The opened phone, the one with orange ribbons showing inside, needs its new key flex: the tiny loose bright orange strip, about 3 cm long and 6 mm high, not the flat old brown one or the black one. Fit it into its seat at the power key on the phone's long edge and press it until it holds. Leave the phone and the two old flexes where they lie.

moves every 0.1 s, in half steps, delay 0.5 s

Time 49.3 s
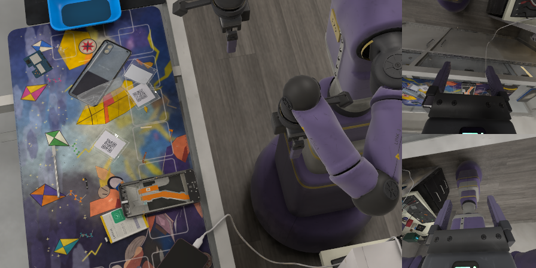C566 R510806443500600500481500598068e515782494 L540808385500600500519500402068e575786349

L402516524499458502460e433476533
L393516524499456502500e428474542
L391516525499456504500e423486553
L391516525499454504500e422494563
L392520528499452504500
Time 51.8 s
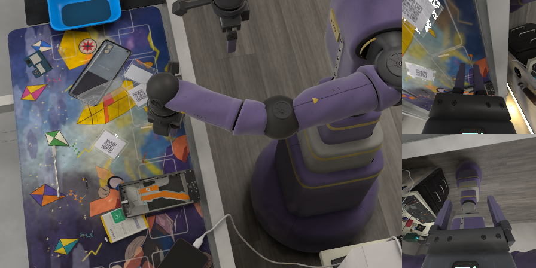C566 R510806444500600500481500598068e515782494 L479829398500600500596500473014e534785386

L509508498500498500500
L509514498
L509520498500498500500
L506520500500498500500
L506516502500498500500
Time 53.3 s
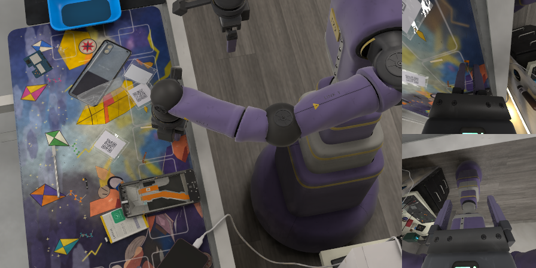C566 R510806444500600500481500598068e515782494 L480835398500600500597500475014e536788383

L504504501500500500497
hold
L504504501500500500497
hold
hold
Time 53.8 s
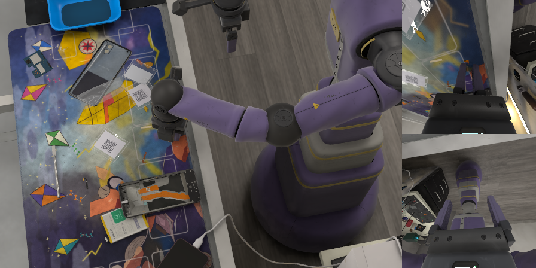C566 R510806444500600500481500598068e515782494 L480835398500600500597500475012e536788383

hold
hold
hold
hold
L504498499
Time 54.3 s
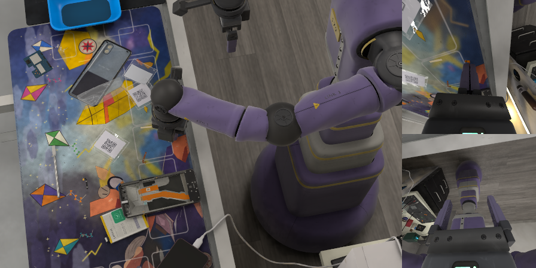C566 R510806444500600500481500598068e515782494 L480835398500600500597500476001e535788384

L504492499
L506484500
L508480500
L508486502
hold
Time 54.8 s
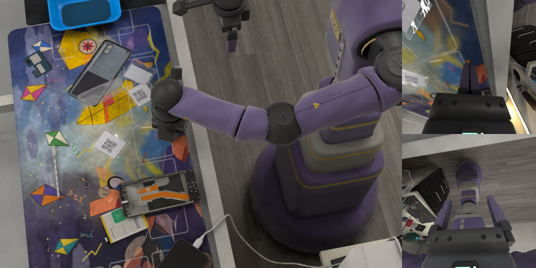C566 R510806444500600500481500598068e515782494 L480835398500600500597500476001e535788384

hold
hold
hold
L504496499499518502500
L503492497499538504500
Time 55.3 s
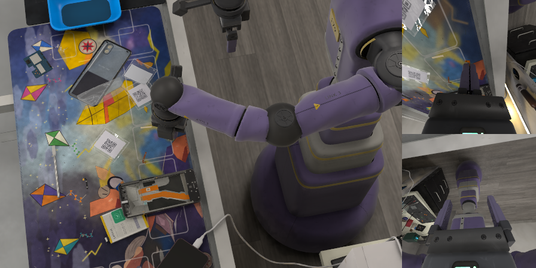C566 R510806444500600500481500598068e515782494 L481832397500600500597500475001e536787383

L502490492497556503500
L501490490497572503500e499488504
L499488489497580503500
L497488487495584505500
L496490484495586505500
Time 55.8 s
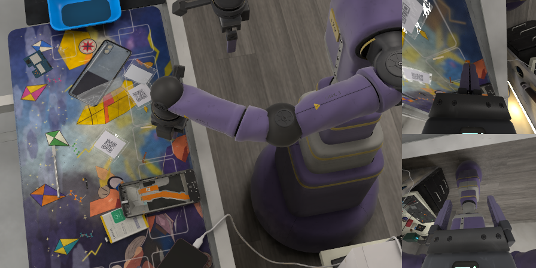C566 R510806444500600500481500598068e515782494 L480831397499600500594501466001e536787383

L497492482493588504500
L495492480493588504500
L493492479491588504500
L493494481489586503500
L495496480489586503500
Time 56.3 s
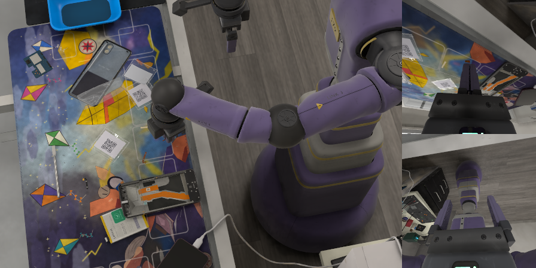C566 R510806444500600500481500598068e515782494 L479828394495600498547501412001e536784381

L495496480489586503500
L493498479489586503500
L491498479486588504500
L494498477484588504500
L496498478483586501500e497494512
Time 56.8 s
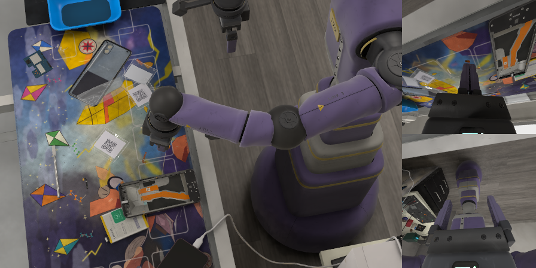C566 R510806443500600500481500598068e515782494 L476827388490599497465493406001e537784380

L496500478483586501500e497494512
L497500481482586503500e494500507
L498500485482584503500
L498502485481584501500
L499504483479586500500
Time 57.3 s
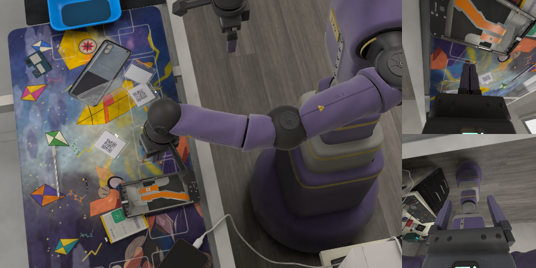C566 R510806443500600500481500598068e515782494 L472827381484599496408484465001e537784380

L497504487479586502500
L499504489479584502500
L501502490479576500500
L502502492483564501500
L505502497487548501500
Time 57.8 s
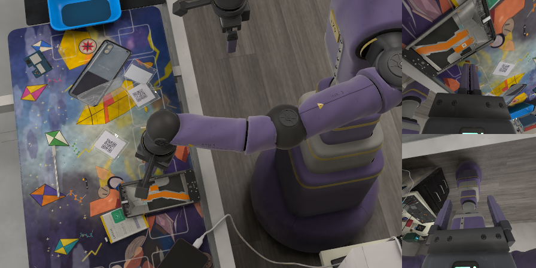C566 R510806443500600500481500598068e515782494 L470827375479598494413484547001e537783380

L509502498489532501500
L508500502496516501500
L508498502
hold
hold
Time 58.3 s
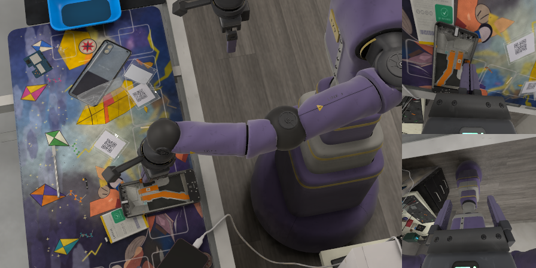C566 R510806443500600500481500598068e515782494 L468829371474596494466497594001e537785380

hold
hold
hold
hold
hold
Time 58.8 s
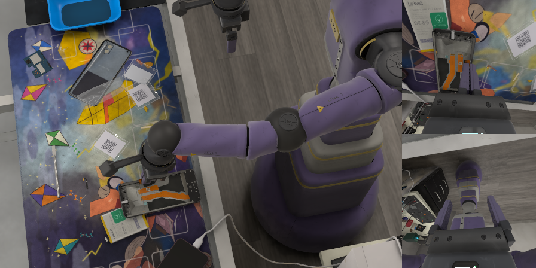C566 R510806443500600500481500598068e515782494 L468829371474596494476500597001e537785380

L511498505
hold
hold
L509500505
hold
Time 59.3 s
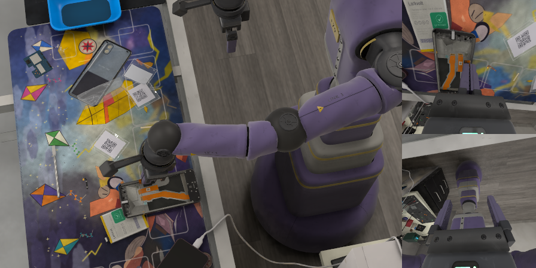C566 R510806443500600500481500598068e515782494 L468829371473596494476500597001e537785380

hold
L509502507498500499500
L508506508496502499500
L508508508
L508506508
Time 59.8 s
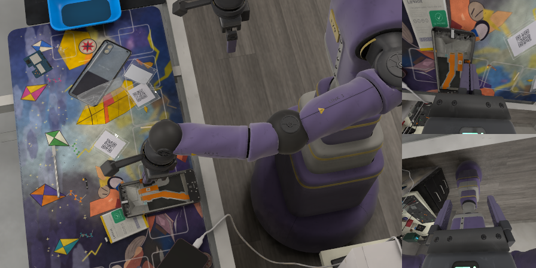C566 R510806443500600500481500598068e515782494 L468829371473596494476500597001e538785379

L507502504
L507500504
L507500504
hold
L509500505
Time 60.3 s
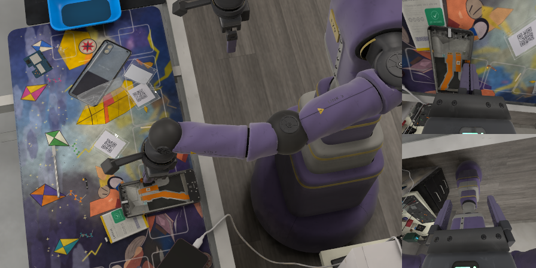C566 R510806443500600500481500598068e515782494 L468831372474596492476501597001e538786379

hold
L508498502
hold
hold
hold
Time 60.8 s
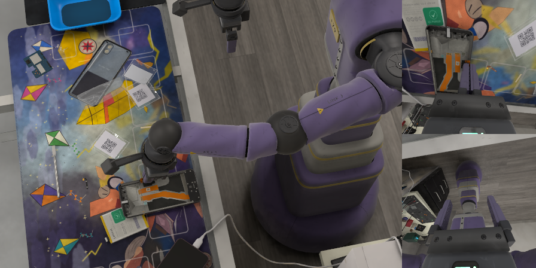C566 R510806443500600500481500598068e515782494 L468832372474596492476501597001e538786379

L507496504
L508496502
hold
hold
L507500504
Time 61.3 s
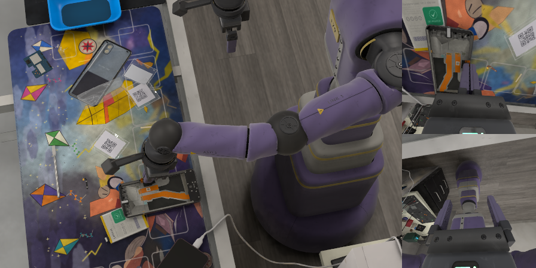C566 R510806443500600500481500598068e515782494 L468832372474596492476501597001e538786379

hold
hold
hold
hold
hold
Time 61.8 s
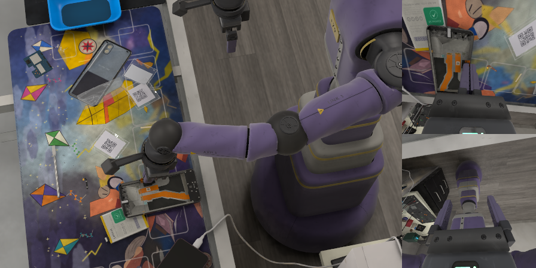C566 R510806443500600500481500598068e515782494 L468831372474596492476501597001e538786379

L508500502
L506500500
hold
hold
hold
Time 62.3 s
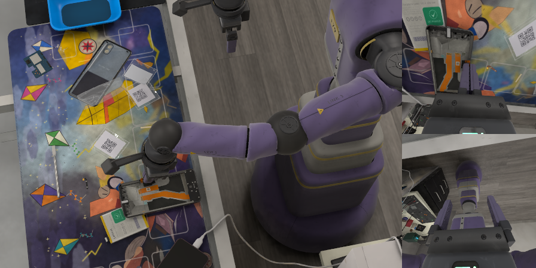C566 R510806443500600500481500598068e515782494 L468832372474596492476501597001e538786379

hold
hold
hold
L509496505
hold
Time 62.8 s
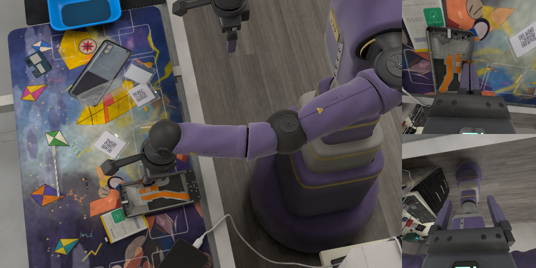C566 R510806443500600500481500598068e515782494 L468832372474596492477501597001e537786379

hold
hold
hold
hold
L508498502500500500507
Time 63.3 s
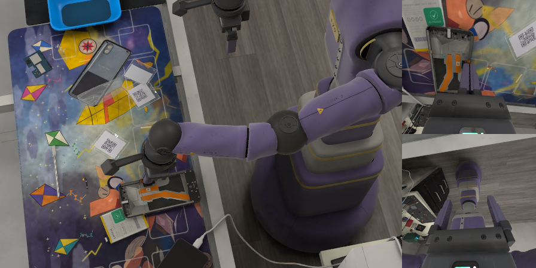C566 R510806443500600500481500598068e515782494 L468832372474596492476501597001e538786379

hold
hold
hold
hold
hold
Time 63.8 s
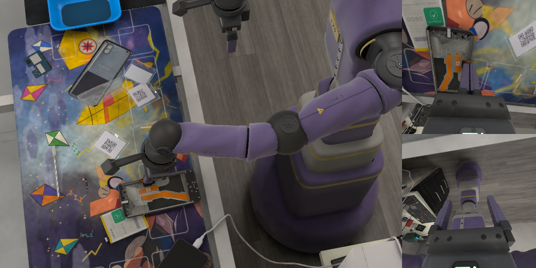C566 R510806443500600500481500598068e515782494 L468832372474596492476501597001e538786379

L499496502495500503506
L489494501492498506500
L485494500490498507500
L487498501488500507500
L496504501491500504500
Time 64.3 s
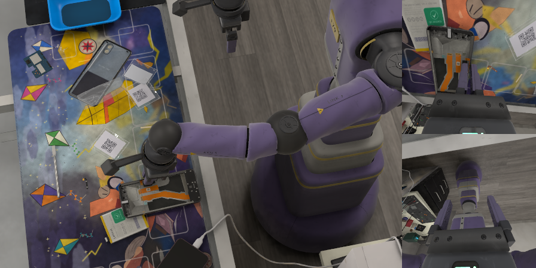C566 R510806443500600500481500598068e515782494 L468832372474596492476501597006e538786379

L506506502
L510506503
L510506503
L512506503
hold
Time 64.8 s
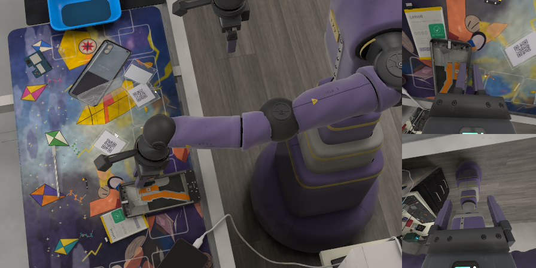C566 R510806443500600500481500598068e515782494 L463831371470594484476508597012e535786385

L512504503
hold
hold
L512498503
L512494503
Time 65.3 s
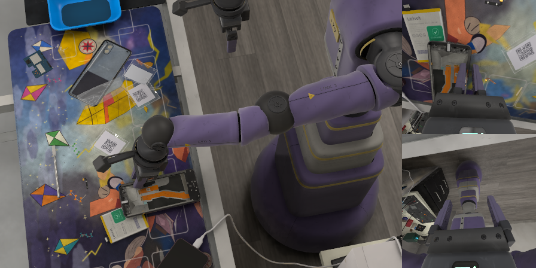C566 R510806444500600500481500598068e515782494 L462833371470594484475509597012e533787389

L513488504
L515482504
L525480507
L537482508e529488435
L543488508
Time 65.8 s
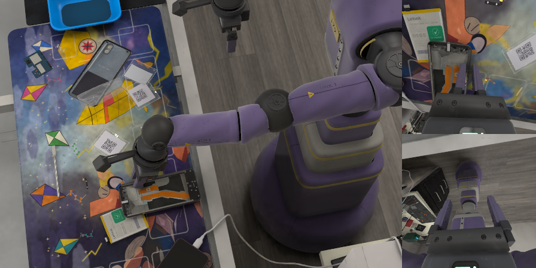C566 R510806443500600500481500598068e515782494 L462833371470594483476509597012e533787390

L539494509
L525496507
hold
hold
hold
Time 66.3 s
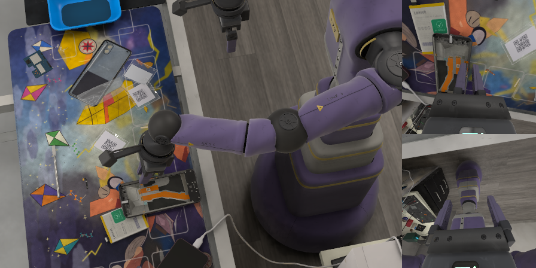C566 R510806443500600500481500598068e515782494 L467829372470594483475509596012e538785379

hold
hold
hold
L503498503
L501498502
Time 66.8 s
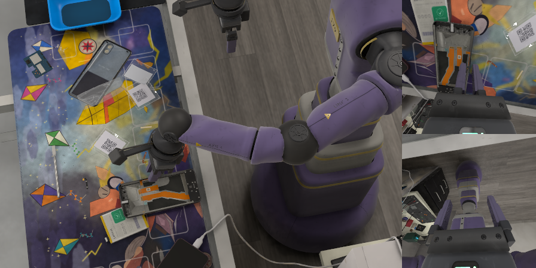C566 R510806443500600500481500598068e515782494 L470829373470594484475509597012e541784373

hold
hold
hold
L492502498499500502500
L478504496
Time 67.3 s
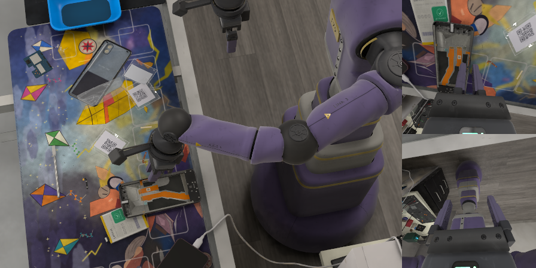C566 R510806443500600500481500598068e515782494 L470828373470594484476509597012e541784373

L474508497499500502500
L476512495499500504500
L490512497
L504508501
L507506504
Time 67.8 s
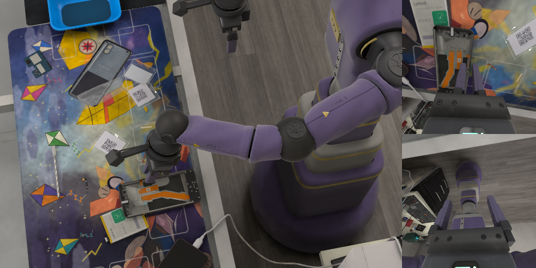C566 R510806443500600500481500598068e515782494 L468829372469594484475509597012e540784374

L510506503
L510504503
L510504503
hold
hold
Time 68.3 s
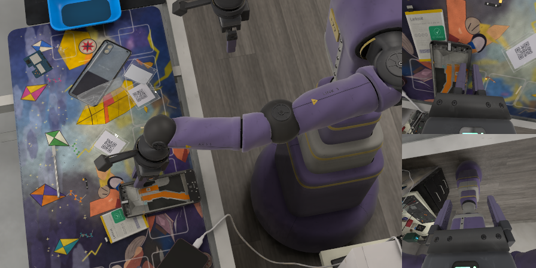C566 R510806444500600500481500598068e515782494 L463832371468593483475509597012e535786384

hold
hold
L510500503
L510498503
L512498503
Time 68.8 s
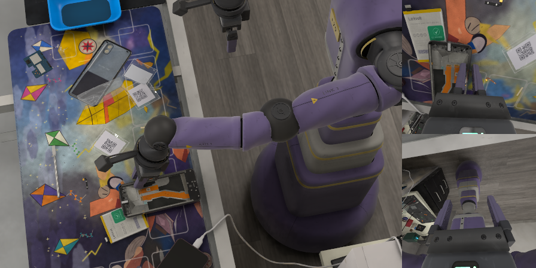C566 R510806444500600500481500598068e515782494 L463833371468593483475509597012e535787385

L513496504
hold
hold
L510490503
L512482503
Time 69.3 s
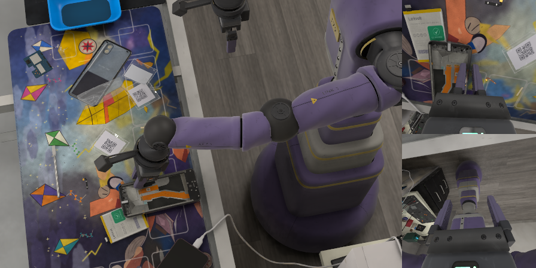C566 R510806443500600500481500598068e515782494 L463833371468593483475509596012e535787385

L521480506
L531482509
L537488510
L535492508
L523496507
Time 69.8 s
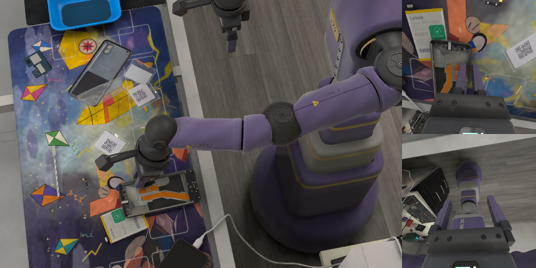C566 R510806443500600500481500598068e515782494 L463832371468593483475509597012e535786383

hold
hold
L505498504
hold
hold
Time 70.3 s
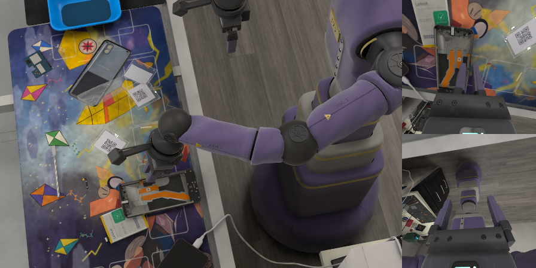C566 R510806443500600500481500598068e515782494 L470828373468593483475509596012e541784373

hold
L506484502500500500540
L509464505500500500540
L521440508500500500540e505468495
L533422509500500500540
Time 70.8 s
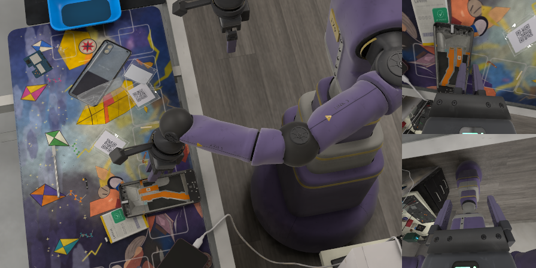C566 R510806443500600500481500598068e515782494 L470828373468593483475509597012e542784372

L544418514500500500536
L547426517
L541446516
L530468511
L517486505
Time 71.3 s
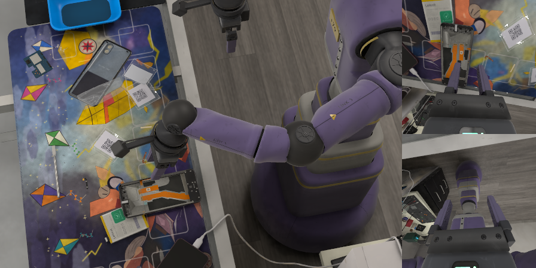C566 R510806443500600500481500598068e515782494 L473818374468593483475509597039e543780371

hold
L503498503
hold
hold
hold
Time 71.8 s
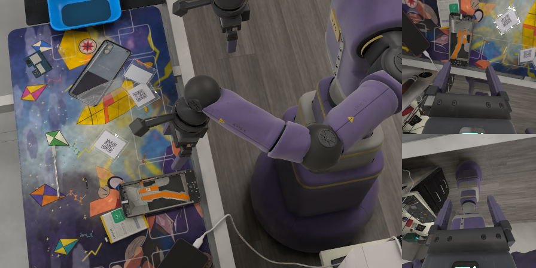C566 R510806443500600500481500598068e515782494 L482804377468593483475509597068e549773366

hold
hold
hold
hold
hold
